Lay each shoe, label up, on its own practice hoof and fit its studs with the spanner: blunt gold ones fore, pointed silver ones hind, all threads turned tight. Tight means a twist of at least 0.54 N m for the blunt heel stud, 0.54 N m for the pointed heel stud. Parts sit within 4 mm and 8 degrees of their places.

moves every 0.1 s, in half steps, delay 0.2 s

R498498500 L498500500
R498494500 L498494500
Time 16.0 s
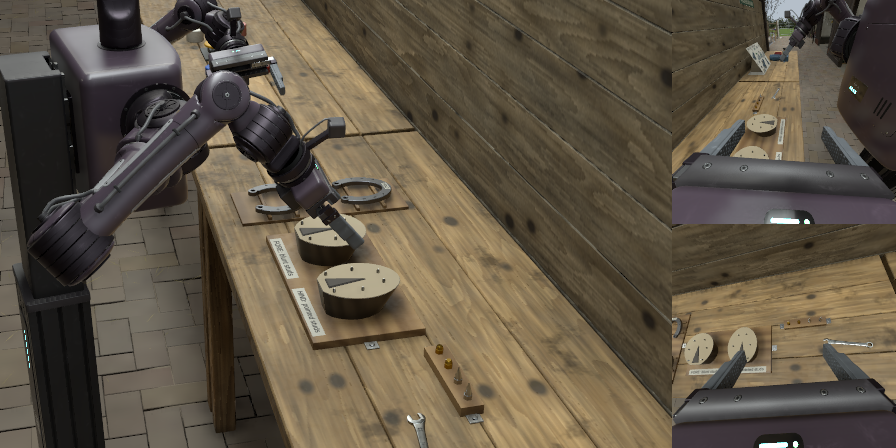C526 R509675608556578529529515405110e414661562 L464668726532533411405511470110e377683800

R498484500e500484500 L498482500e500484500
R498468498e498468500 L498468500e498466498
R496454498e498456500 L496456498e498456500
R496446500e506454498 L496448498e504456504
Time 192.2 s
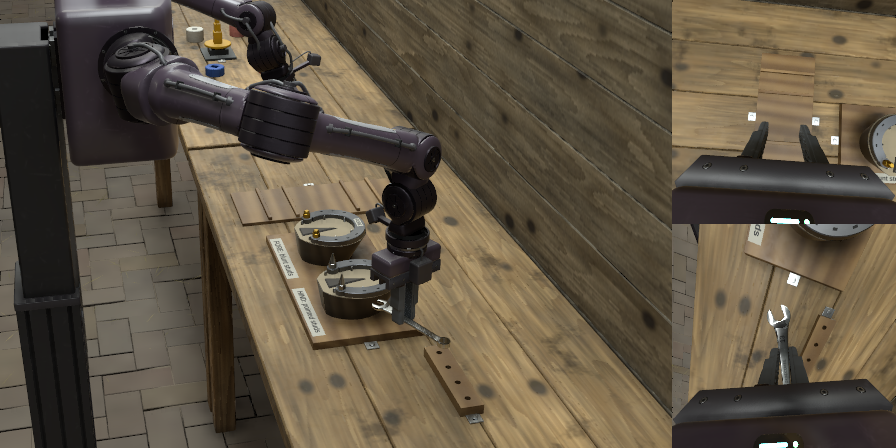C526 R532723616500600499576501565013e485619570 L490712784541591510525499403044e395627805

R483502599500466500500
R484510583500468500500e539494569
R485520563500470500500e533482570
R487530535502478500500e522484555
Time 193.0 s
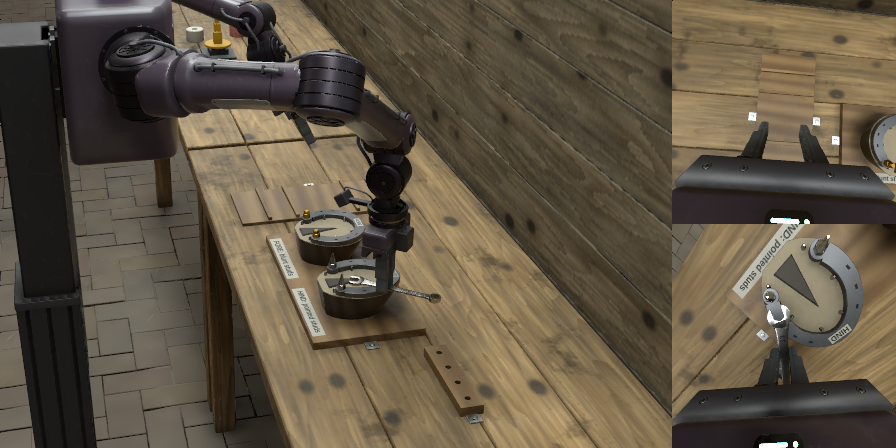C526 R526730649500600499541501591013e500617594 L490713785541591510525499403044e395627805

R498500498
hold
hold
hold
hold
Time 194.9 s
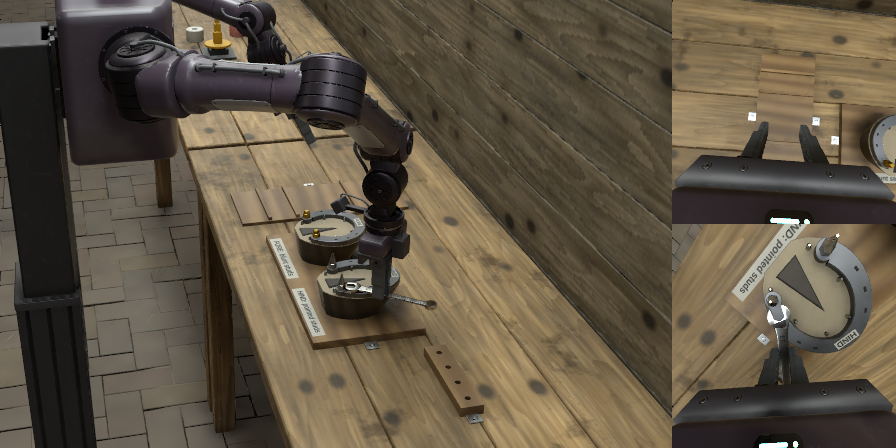C526 R524732648500600500543501590013e500617594 L490713785541591510525499403044e395627805

R482498501
R482498501
R488498499
R494500498
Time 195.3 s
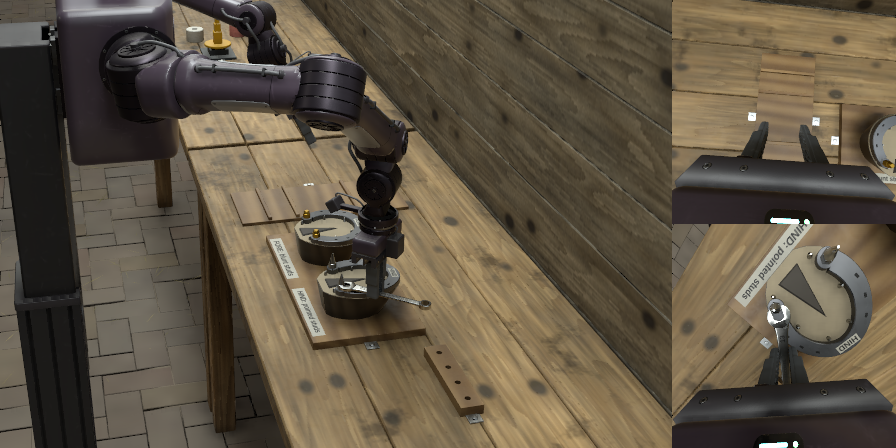C526 R522732649500600500544500590013e500617593 L491713785541591510525499403044e395627805

hold
hold
hold
R495498492500508500500
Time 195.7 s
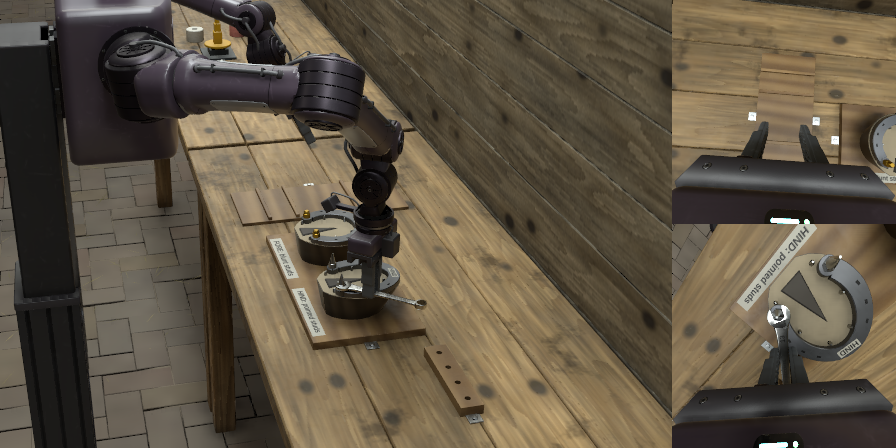C526 R520732649500600500544500590013e500618593 L490712785541591510525499403044e395627805

R493498488500520500500
R491498485500528500500
R489498481500534500500
R487498481498538500500
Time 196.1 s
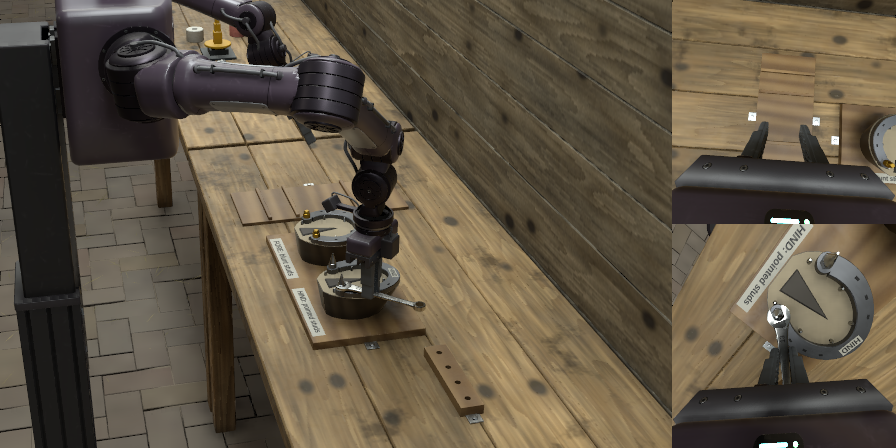C526 R520732648500600500550500587013e499618591 L490713785541591510525499403044e395627805

R485498481498538500500
R483498481500538500500
R483500483500536502500
R483500483498532502500e493516482
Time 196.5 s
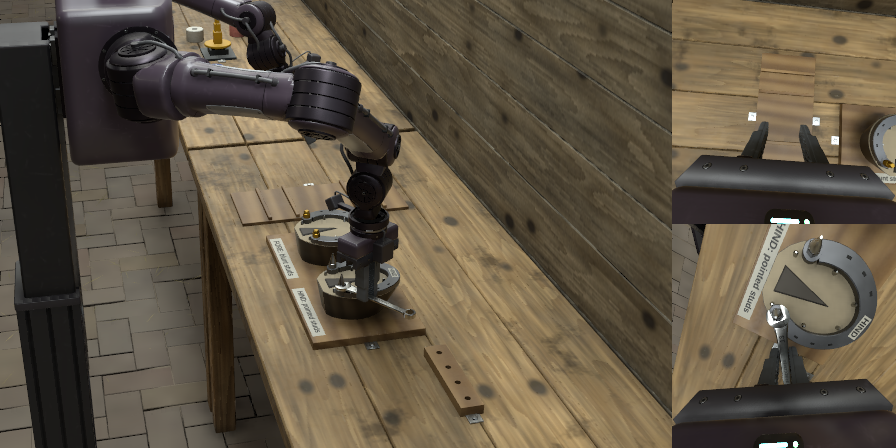C526 R518732645501600500570500572014e497619588 L490713785541591510525499403044e395627805

R483498485498526502500e493520484
R487500489498516502500e498510494
hold
hold
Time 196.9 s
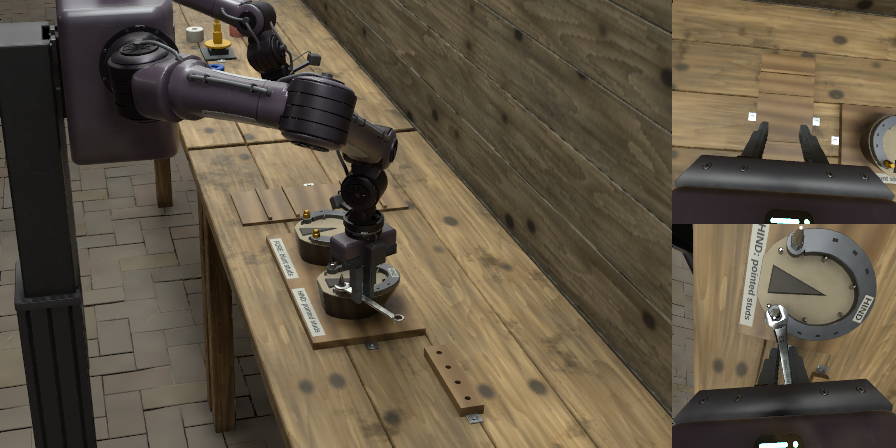C526 R517732644501600500583499556014e495622583 L490713785541591510525499403044e395627805

hold
hold
R494500494498494504500
R498500498498482504500
R500500500498482502500
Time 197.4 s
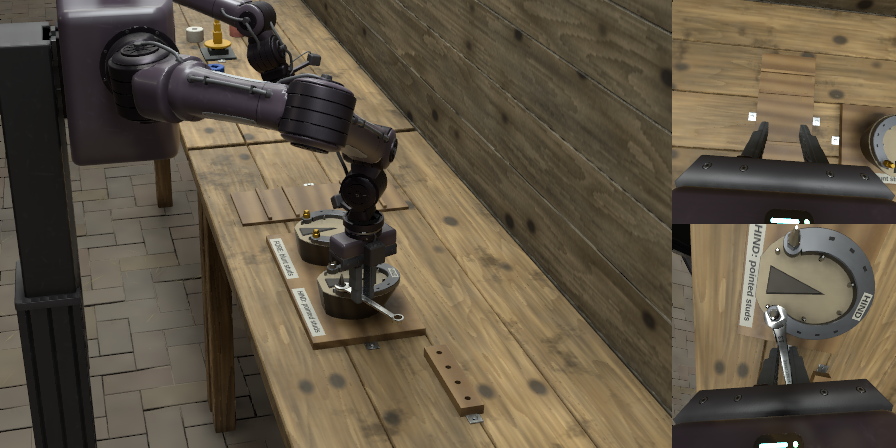C526 R517732644502600500584499555015e495622583 L490713785541591510525499403044e395627805

R500500502500486500500
hold
hold
R502500496
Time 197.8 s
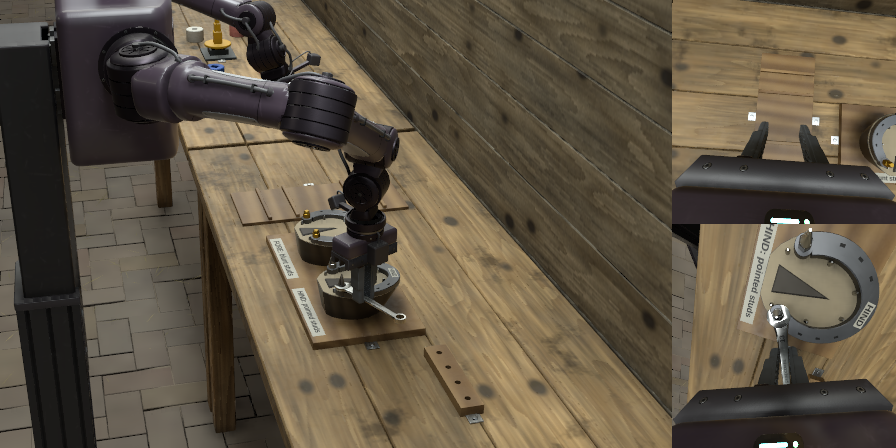C526 R517732644500600500577500564013e496622585 L490712784541591510525499403044e395627805

R508498493
R513498489
R517496485500498500500
R519492485500496500500
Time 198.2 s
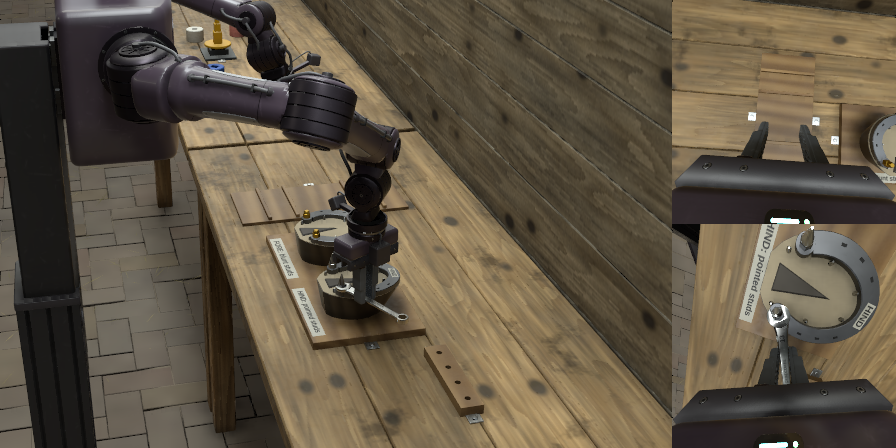C526 R518732644500600500576500565013e496622585 L490712784541591510525499403044e395628805

R515482487500494500500
R509466491500490500500
R502454500500486500500
R499462516500480500500
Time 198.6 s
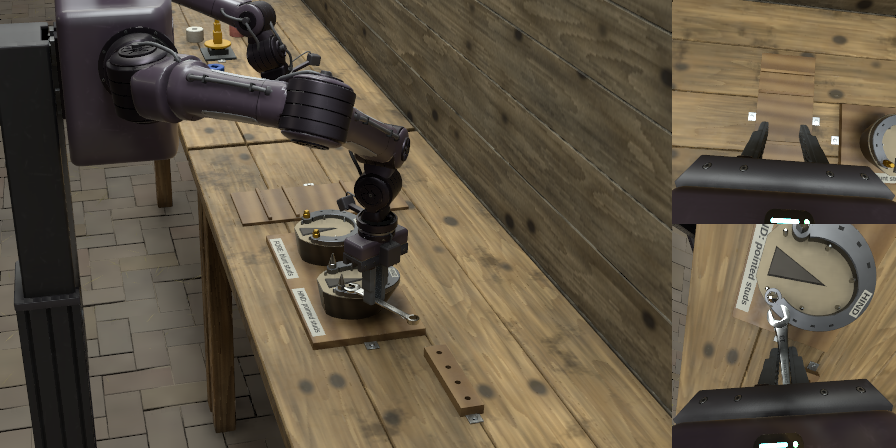C526 R522730641500600500574500567013e496621584 L490712785541591510525499403044e395628805

R498478534500476500500
R500490560500474500500
R504496580500472500500
R502500586500472500500
